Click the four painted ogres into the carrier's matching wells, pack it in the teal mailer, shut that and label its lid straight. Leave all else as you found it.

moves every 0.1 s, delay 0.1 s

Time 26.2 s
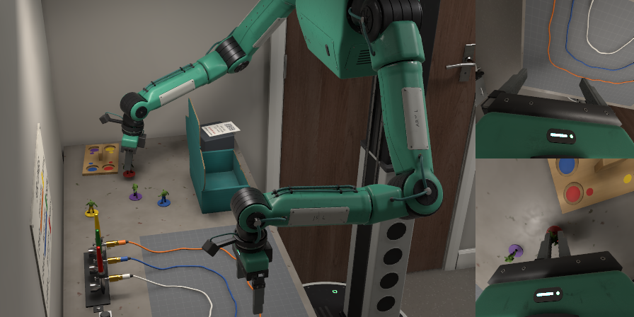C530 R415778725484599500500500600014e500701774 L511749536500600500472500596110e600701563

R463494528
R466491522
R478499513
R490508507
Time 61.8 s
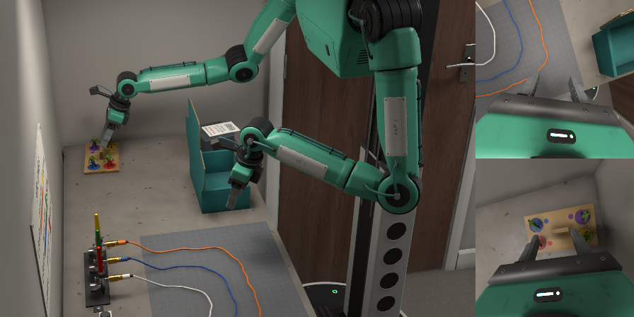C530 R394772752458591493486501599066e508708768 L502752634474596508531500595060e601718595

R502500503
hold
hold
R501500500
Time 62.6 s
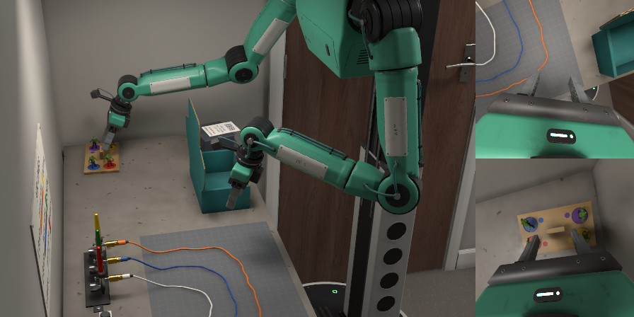C530 R393778754458591494485500599066e506708766 L502752634473596508531500595060e601718595

R492519499
R494515499500500500460
R497508500500501500460
R500501500500501500460
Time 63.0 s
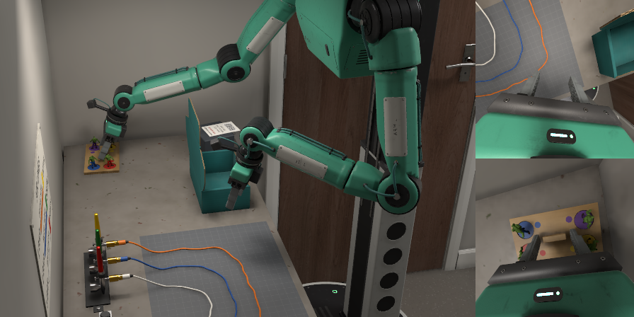C530 R390785754458591494486500599044e501705763 L501752633473596509531500595060e601718595

R502499500500500500460
R502497500500500500490
R506490502500499500490
R514481504500498500490
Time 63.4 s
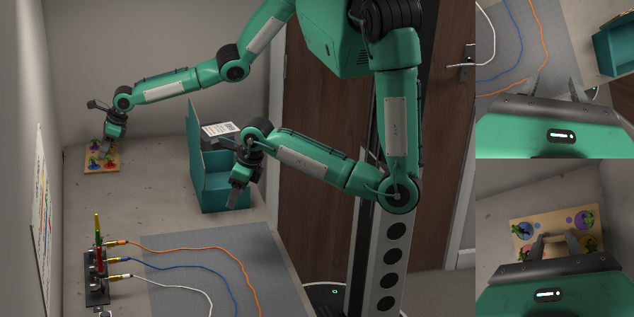C530 R391784754459591494485500599043e502706764 L501752633474596509531500595060e601718595

R532475508500497499500
R548473511500495498500
R557476514500494497500
R560480515500494497500
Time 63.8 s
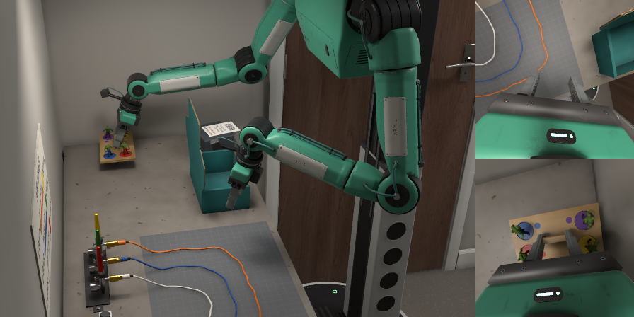C530 R408774759461592492479500598043e521712777 L502752634473596509531500595060e601718595

R560484515500494497500
R560485515501494497500
R560485514501494497500
R562484514501494497500e550492528
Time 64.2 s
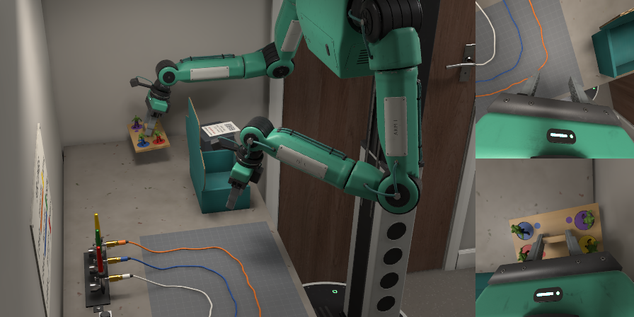C530 R431768765465593490472500596043e538713788 L502752634474596508531500595060e601718595

R562484512501494496500e549489525
R563485509501494496500e548486524
R561486501501496496500e546487518
R559488490501498496500e544490509
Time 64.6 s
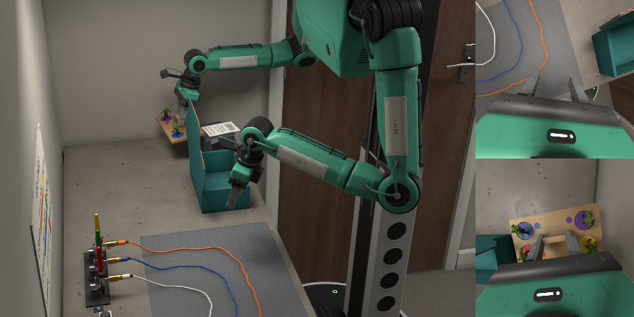C530 R457761770471595489464500593043e560708799 L502752634474596508531500595060e601718595

R550493471500501498500e537499493
R540497456500504500500e530508478
R531500446500505501500e524514466
R525502442499506502500
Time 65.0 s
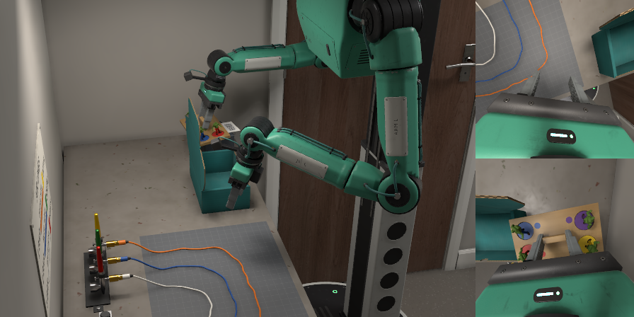C530 R477759756472596491467500594043e577707797 L502752634473596508531500595060e601719595

R521502440498506503500
R519500441498505504500
R517498441498504505500
R514498442498504505500
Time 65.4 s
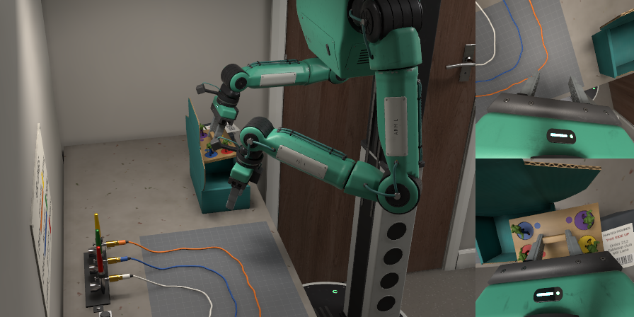C530 R486760727466594491475500597043e587714774 L502752633473596508531500595060e601718595

R511498446498503505500
R509499453498502504500
R507502466499502503500
R504504477499501503500
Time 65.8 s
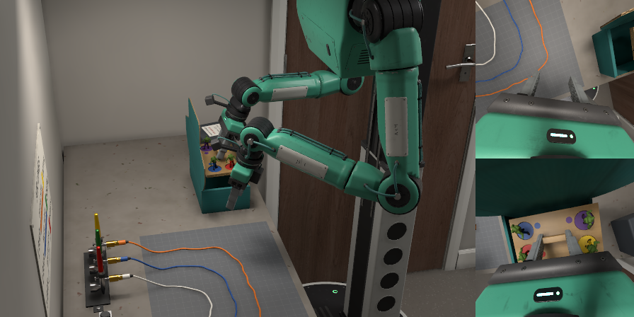C530 R490760707460591492479500598043e591716759 L502752633473596509531500595060e601718595

R502503489
R502500497
hold
hold
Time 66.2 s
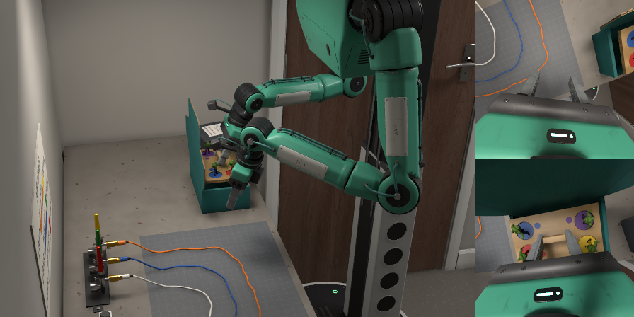C530 R490761704459591491479501598043e592716757 L502752633473596509531500595060e601718595

hold
hold
R500500501
R500500502
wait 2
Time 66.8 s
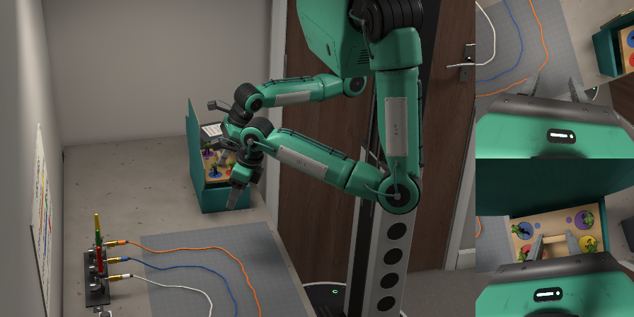C530 R490762704459591491479500598043e591716757 L502752633473596509531500595060e601718595

hold
R498508503500501500500
R495518505
R495530504500501500500
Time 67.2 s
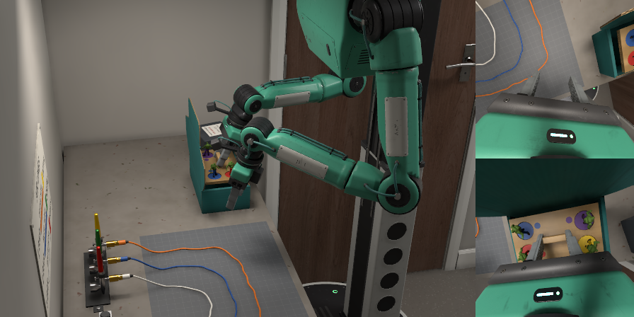C530 R489766705459591491480500598043e591717758 L502752633473596509531500595060e601718595

R496538501
R497537500
R498531500
R499522500
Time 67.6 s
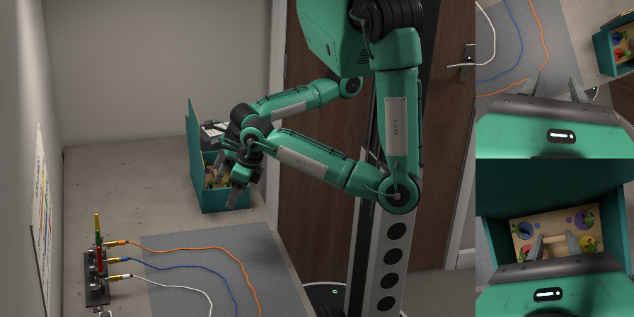C530 R487780705459591492481500598043e589717757 L502752633473596509531500595060e601718595

R500513500
R500505500
R501502500
hold
